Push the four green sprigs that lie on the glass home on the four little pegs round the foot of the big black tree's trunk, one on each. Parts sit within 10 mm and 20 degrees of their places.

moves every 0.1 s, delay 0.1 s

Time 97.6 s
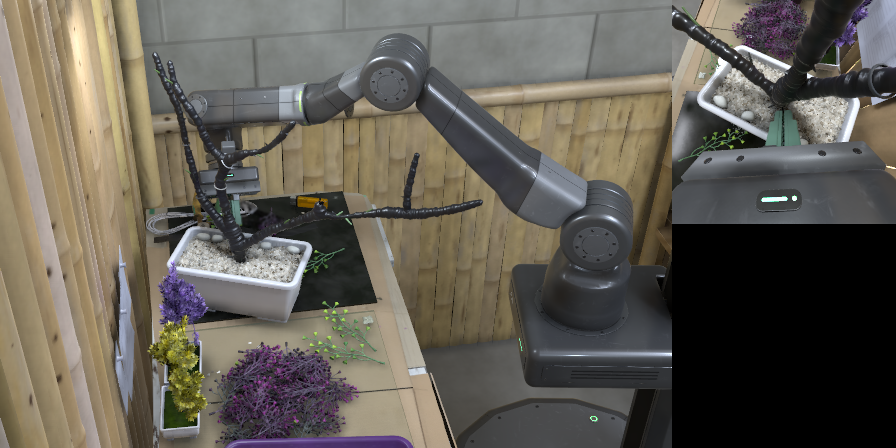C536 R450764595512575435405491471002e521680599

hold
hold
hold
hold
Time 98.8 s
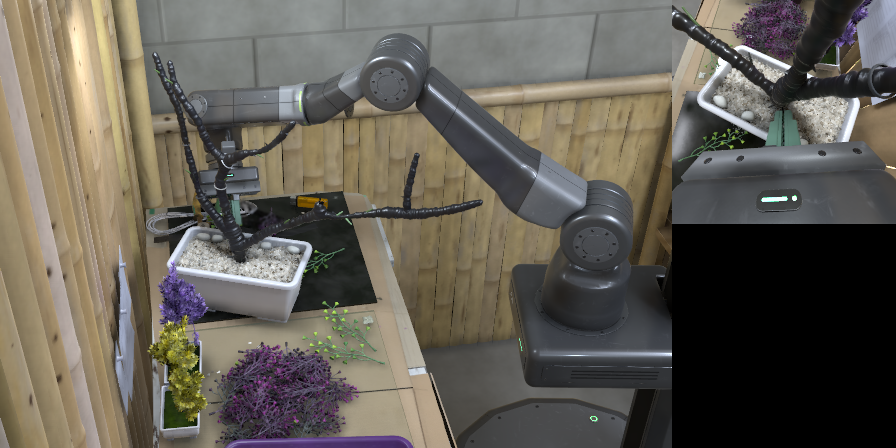C536 R450764595512575435405491471002e521680599

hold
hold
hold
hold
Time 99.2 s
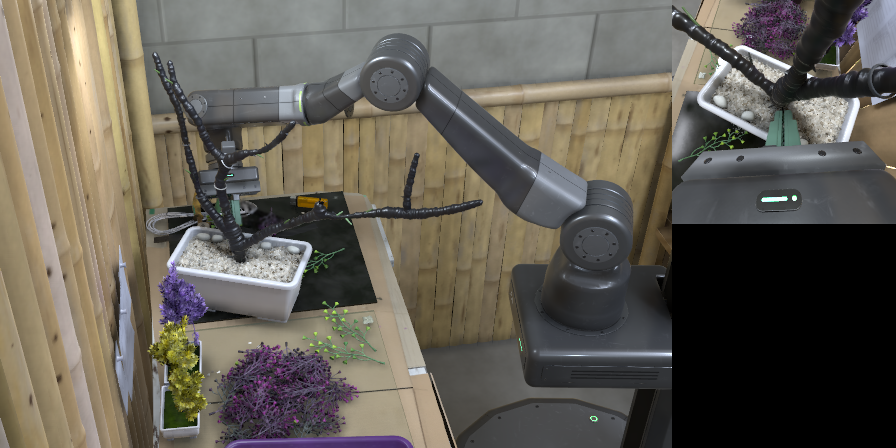C536 R450764595512575435405491471002e521680599

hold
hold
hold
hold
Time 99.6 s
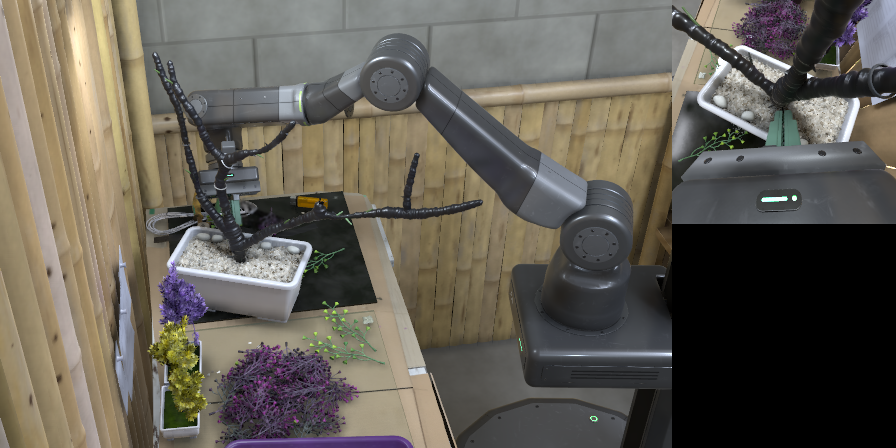C536 R450764595512575435405491471002e521680599

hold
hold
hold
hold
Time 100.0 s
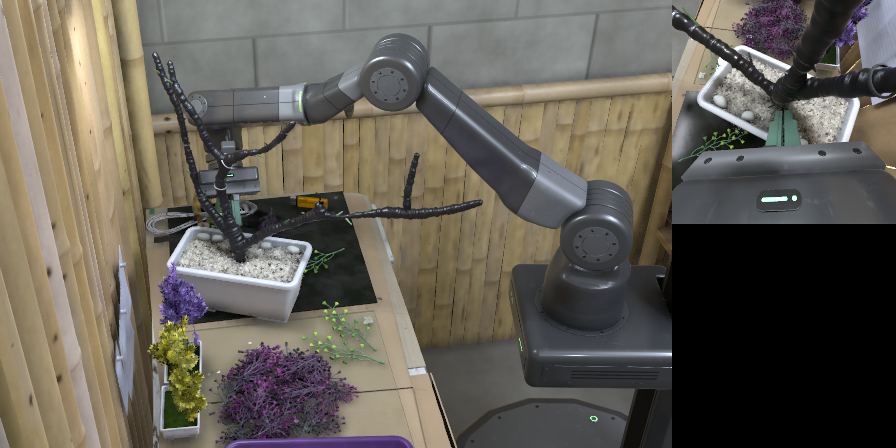C536 R450764595512575435405491471002e521680599

R502499498
hold
R502499498
R502499498
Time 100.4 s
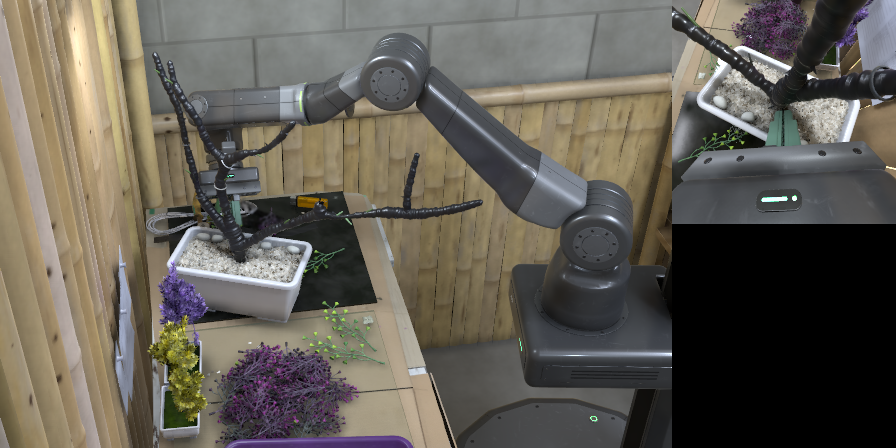C536 R450764594512575435405490471002e522679598

hold
hold
hold
hold
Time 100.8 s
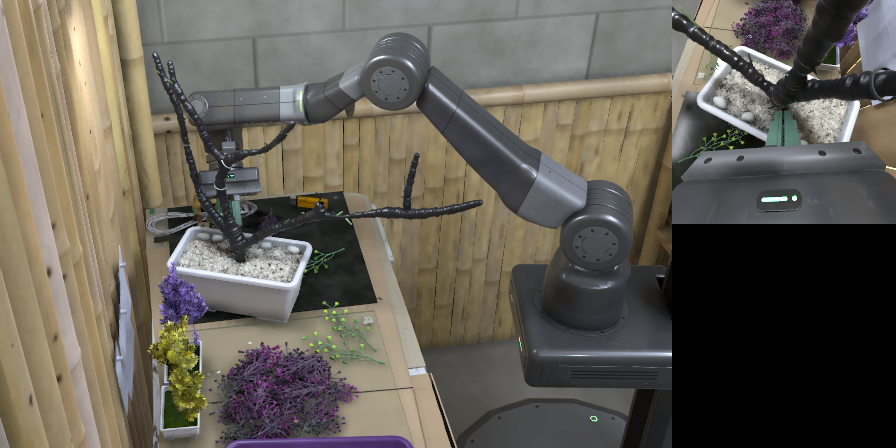C536 R450764594512575435405490471002e522679598

hold
hold
hold
hold
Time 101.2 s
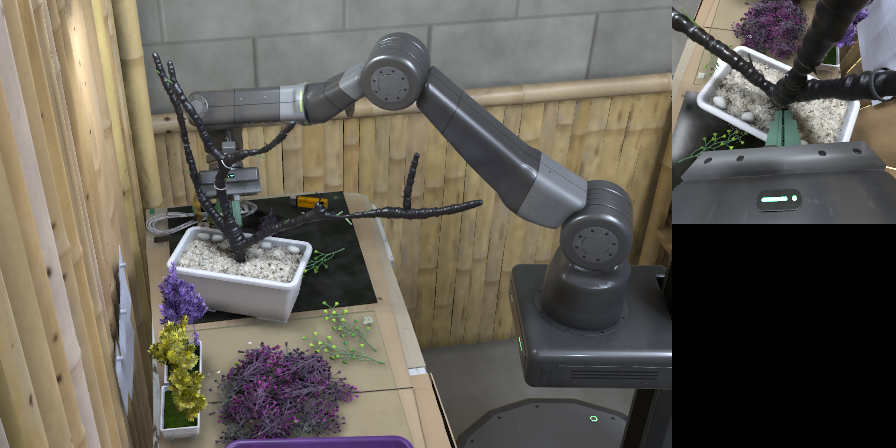C536 R450764594512575435405490471002e522679598

hold
hold
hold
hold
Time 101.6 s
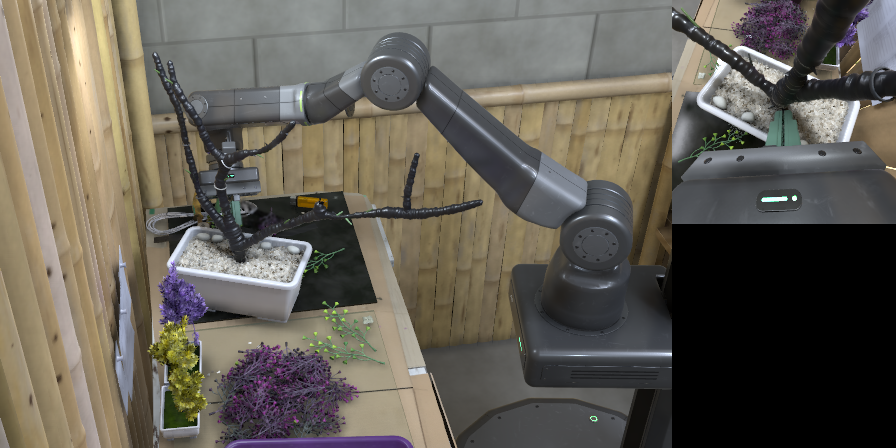C536 R450764594512575435405490471002e522679598

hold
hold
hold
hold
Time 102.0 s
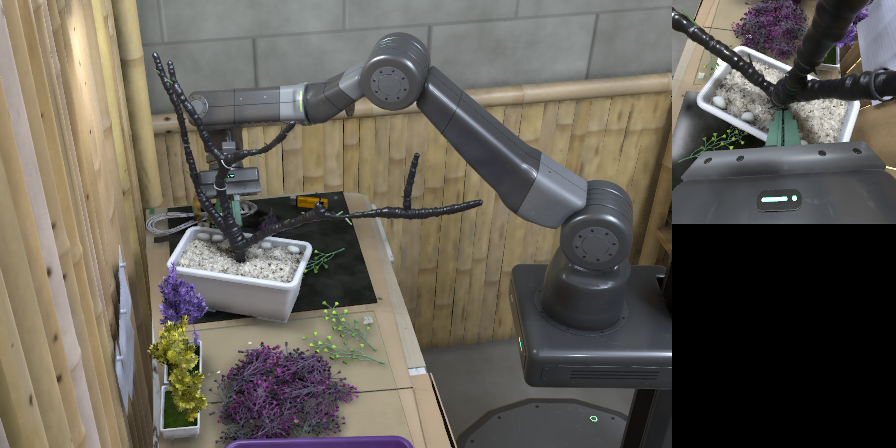C536 R450764594512575435405490471002e522679598

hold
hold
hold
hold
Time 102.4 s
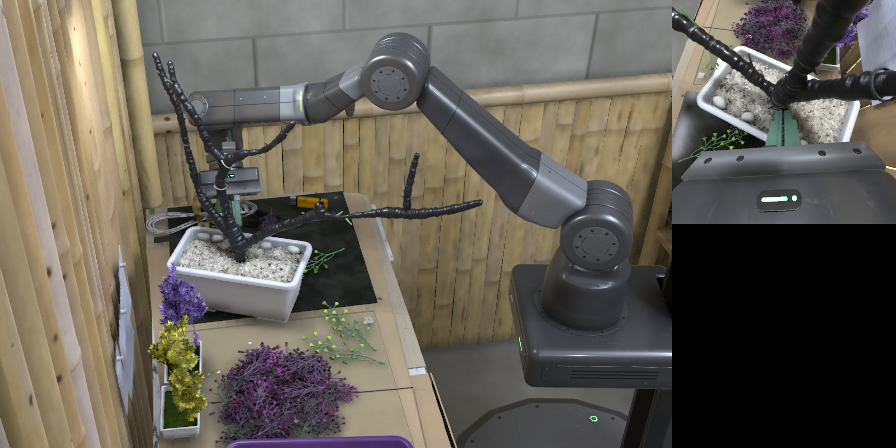C536 R450764594512575435405490471002e522679598

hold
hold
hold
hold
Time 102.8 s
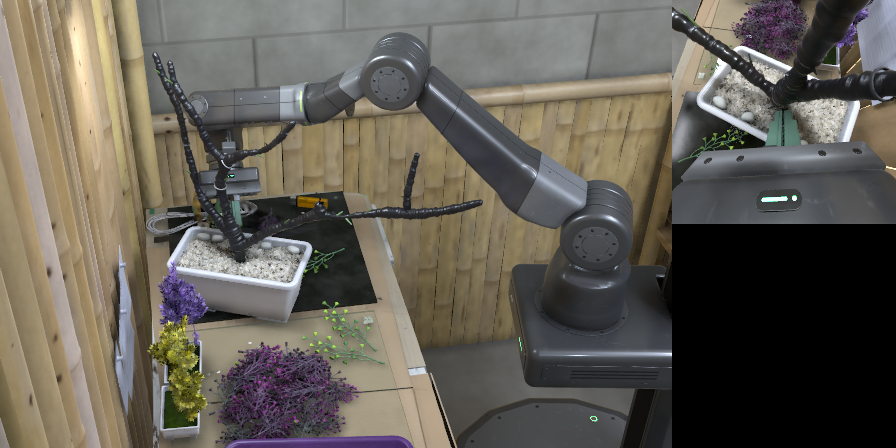C536 R450764594512575435405490471002e522679598

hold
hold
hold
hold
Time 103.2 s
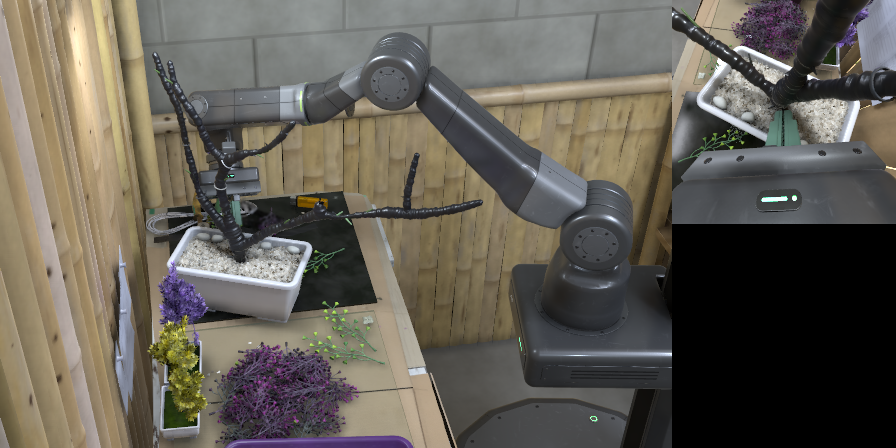C536 R450764594512575435405490471002e522679598

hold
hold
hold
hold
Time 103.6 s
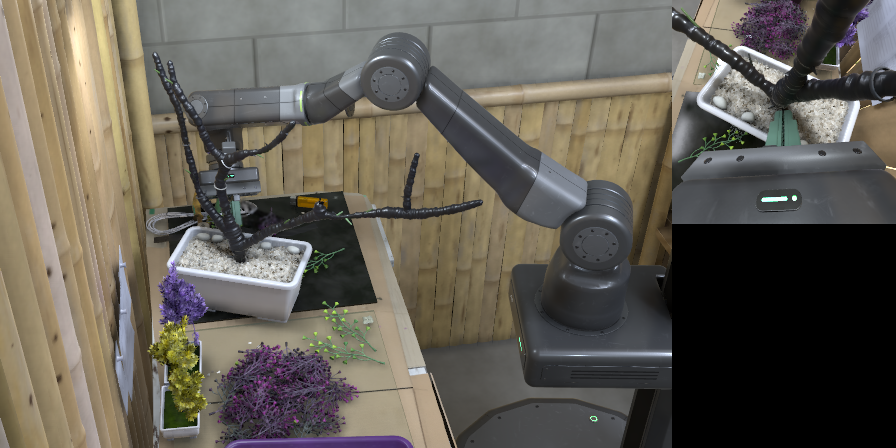C536 R450764594512575435405490471002e522679598

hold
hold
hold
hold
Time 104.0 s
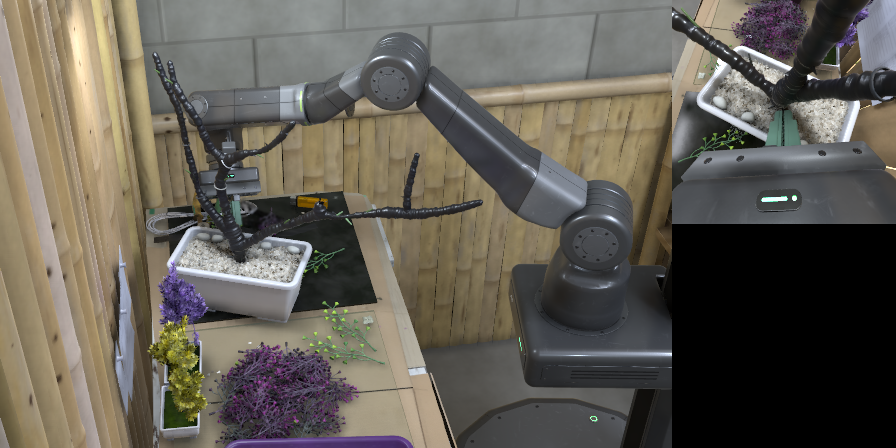C536 R450764594512575435405490471002e522679598

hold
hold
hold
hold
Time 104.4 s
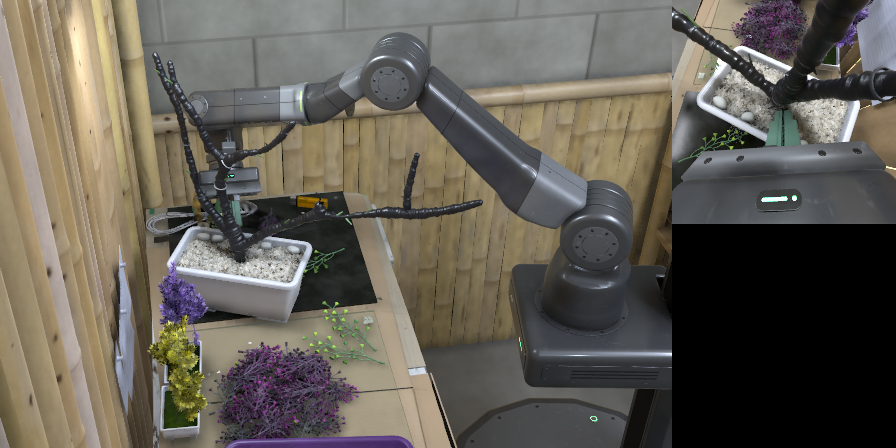C536 R450764594512575435405490471002e522679598

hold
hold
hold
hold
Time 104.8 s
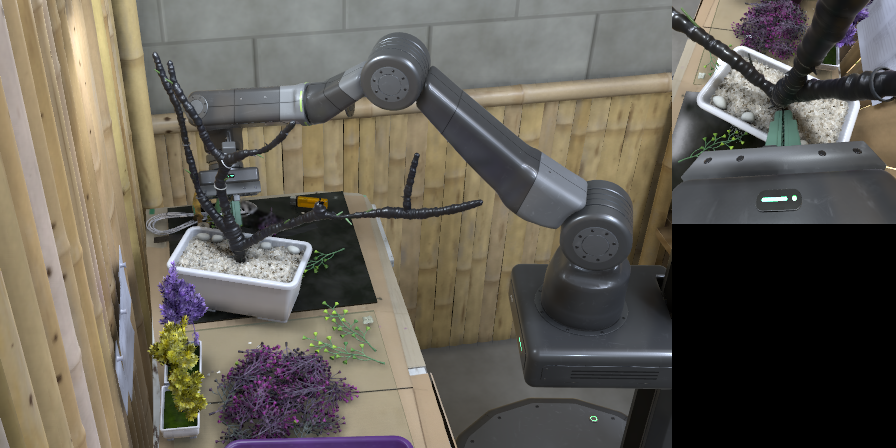C536 R450764594512575435405490471002e522679598

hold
R502500498
R502500497
hold
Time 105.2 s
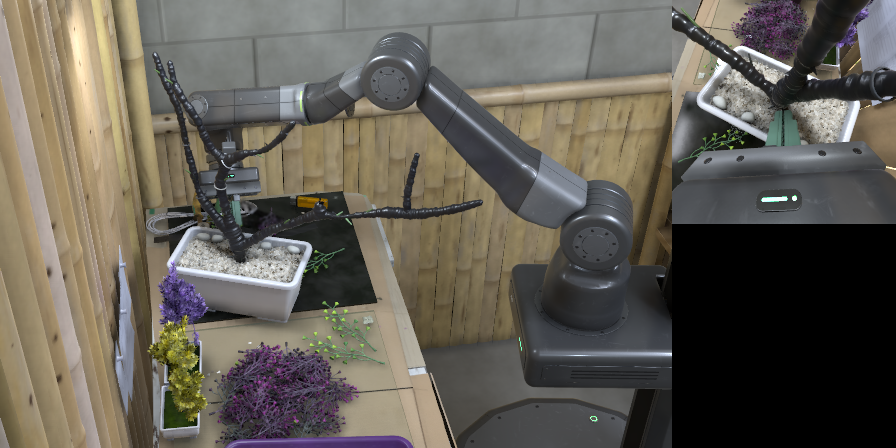C536 R450764594512575435405490471002e522679598

R503500496
hold
R503500495
R503501495
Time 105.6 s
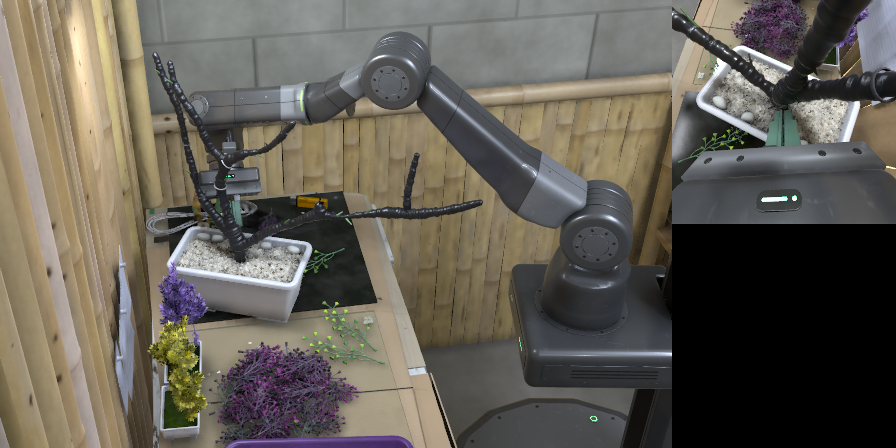C536 R450764594512575435405490471002e522679598

R503501494
hold
hold
hold
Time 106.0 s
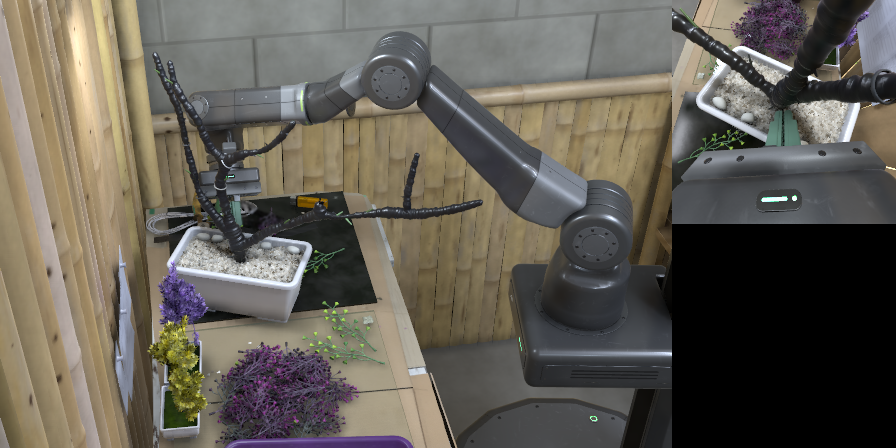C536 R451764594512575435405490471002e522679598

hold
hold
hold
hold
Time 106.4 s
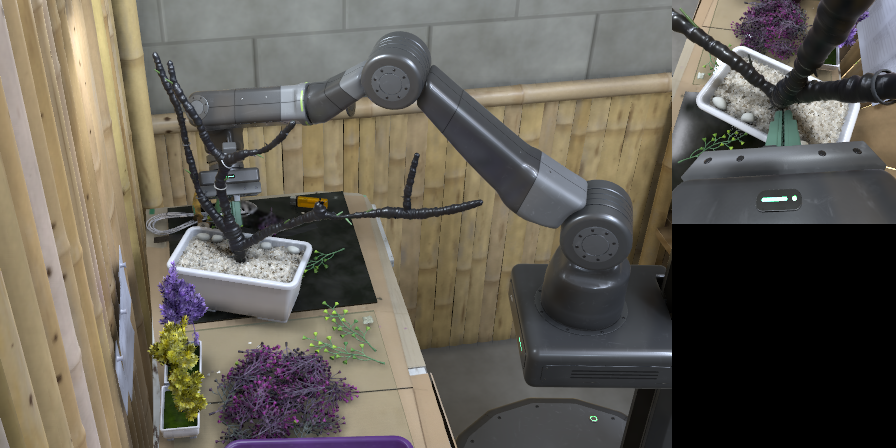C536 R451764594512575435405490471002e522679598

hold
hold
hold
hold
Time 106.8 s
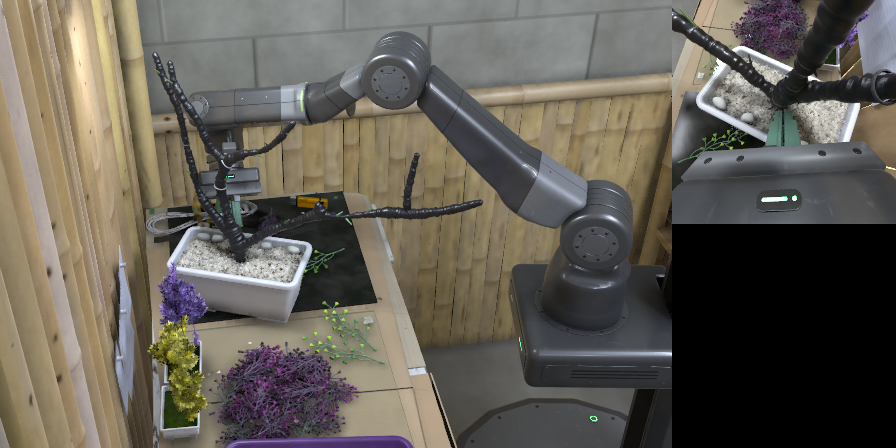C536 R451764594512576435405490471002e522679598

R503501495
R502500497
R501500500
R500499502
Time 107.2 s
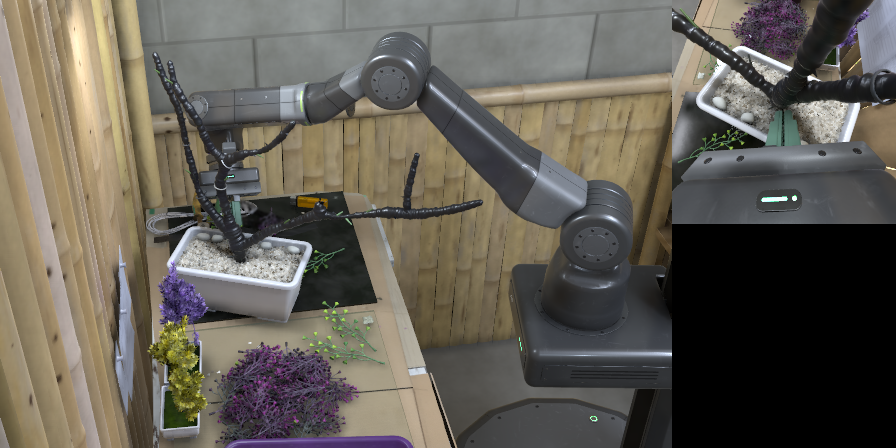C536 R450764594512575435405490471002e522679598

R500499503
R499499503
hold
hold
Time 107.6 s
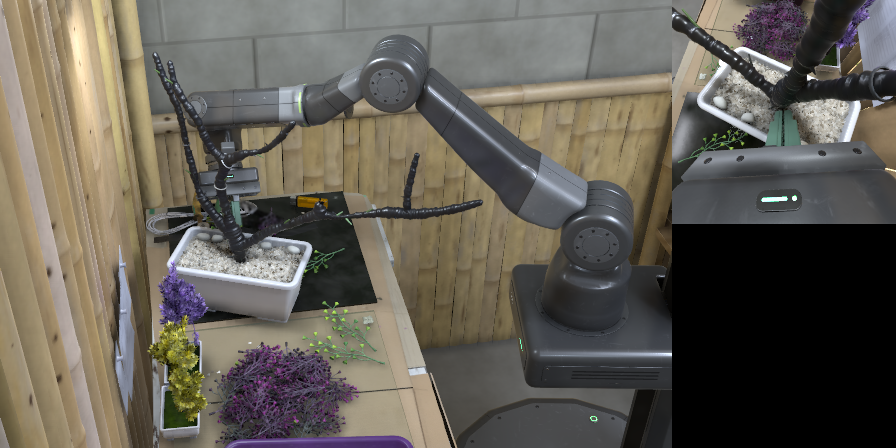C536 R450764594513574434405491471002e521680598

hold
hold
hold
hold
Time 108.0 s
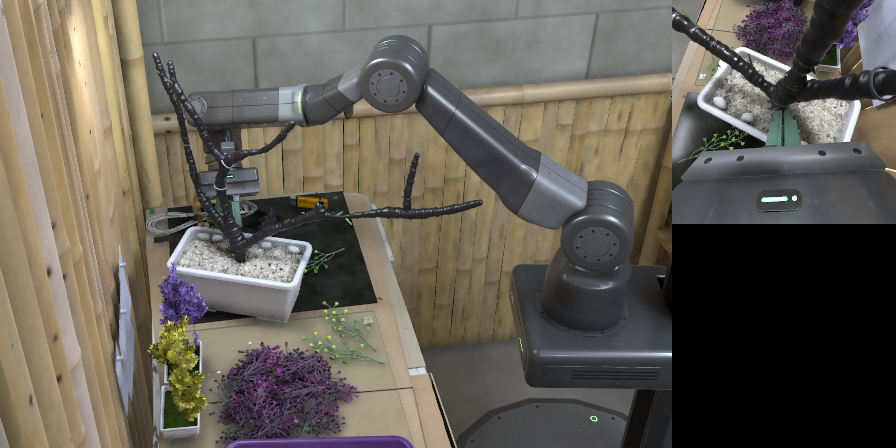C536 R450764594513574434405491471002e521681599

hold
hold
hold
hold
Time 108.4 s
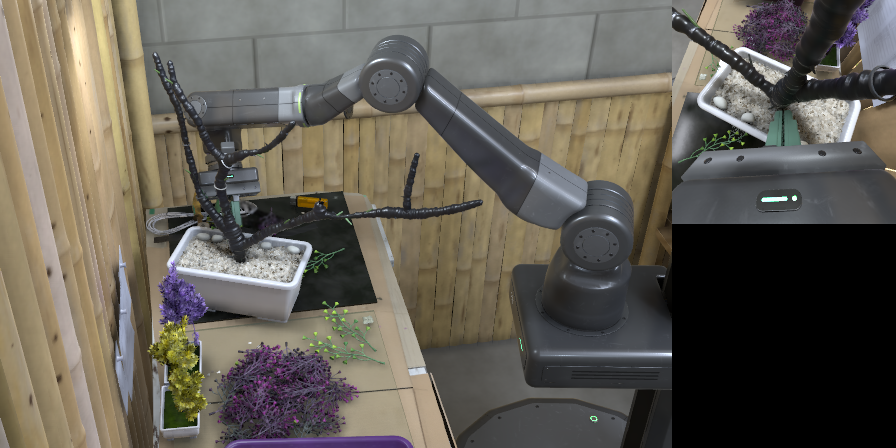C536 R450764594513574434405491471002e521681599

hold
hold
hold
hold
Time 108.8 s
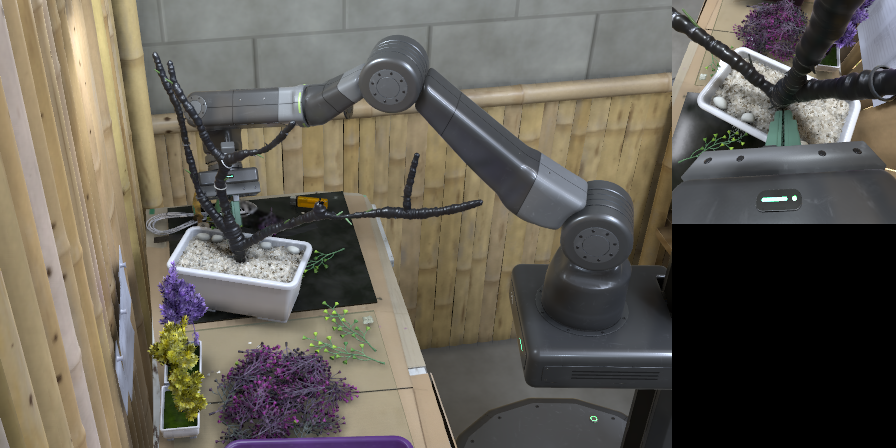C536 R450764594513574434405491471002e521681599

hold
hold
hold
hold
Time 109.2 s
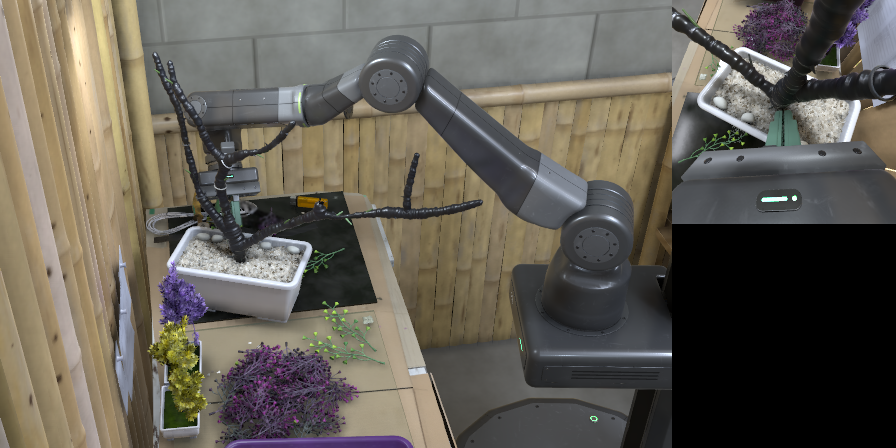C536 R450764594513574434405491471002e521681599

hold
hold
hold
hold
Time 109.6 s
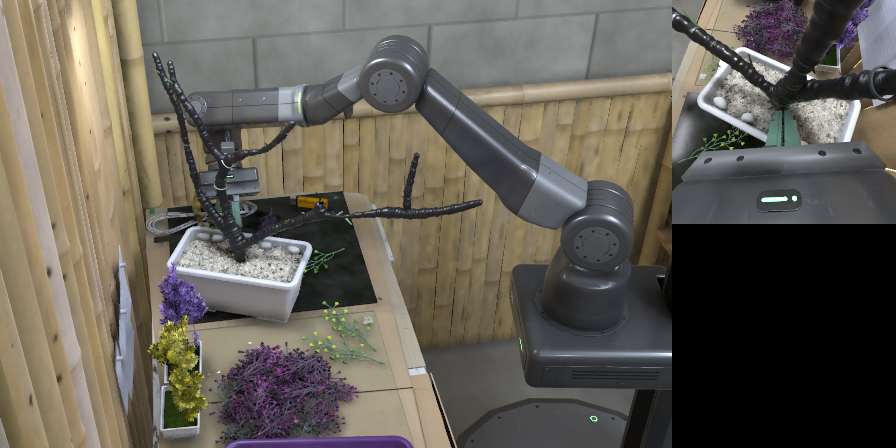C536 R450764594513574434405491471002e521681599

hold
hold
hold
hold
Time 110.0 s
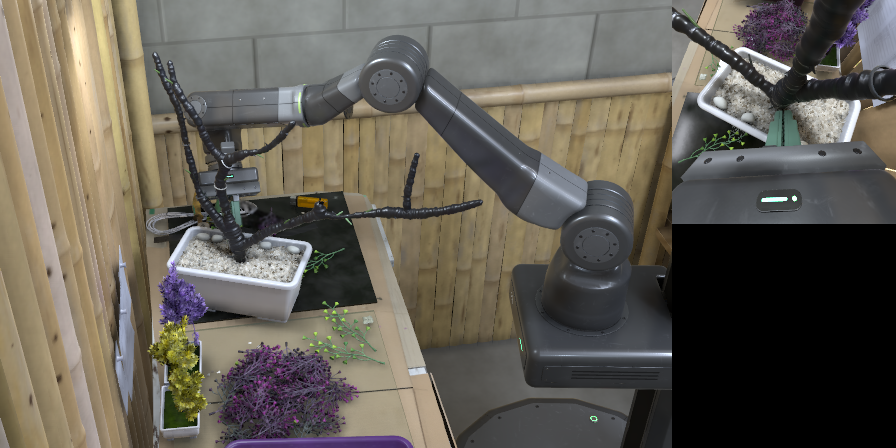C536 R450764594513574434405491471002e521681599

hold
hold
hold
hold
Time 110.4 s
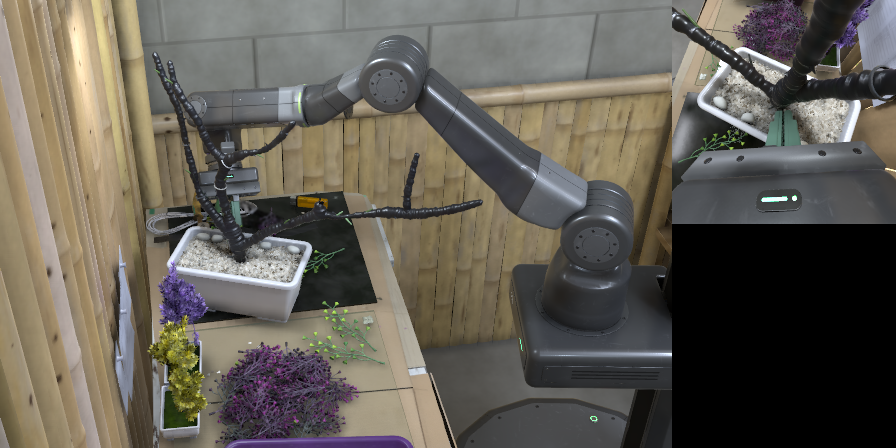C536 R450764594513574434405491471002e521681599

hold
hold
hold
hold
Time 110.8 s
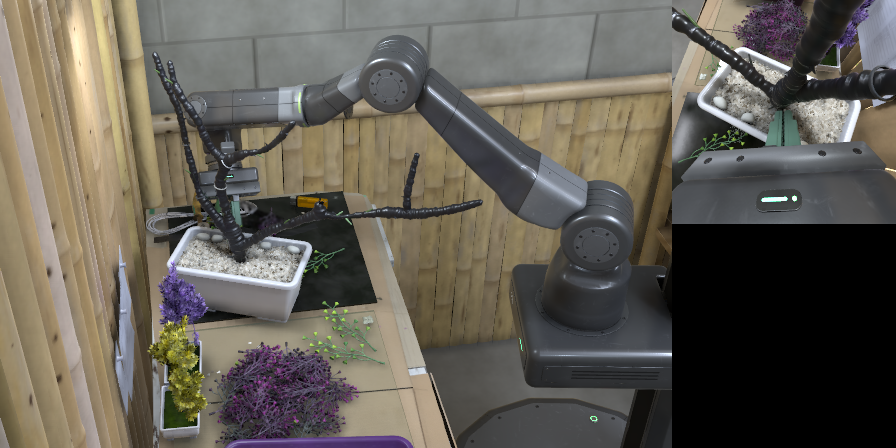C536 R450764594513574434405491471002e521681599

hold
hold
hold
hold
